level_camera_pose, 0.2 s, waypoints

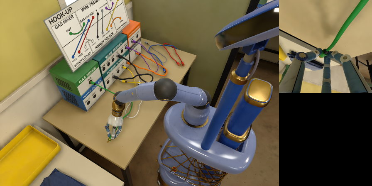R -202 1040 552, -26 86 -45, 86 0 -50, 9, tips 0 -18 149, 5 9 146, -5 8 146. Base. Camera 1911, -3 76 64, 100 4 0
R449760388474586455586500450009t500500500i500500500m500500500 B500500500

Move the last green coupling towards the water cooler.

R426759391469585458581500441040t500538474i467474464m533475464
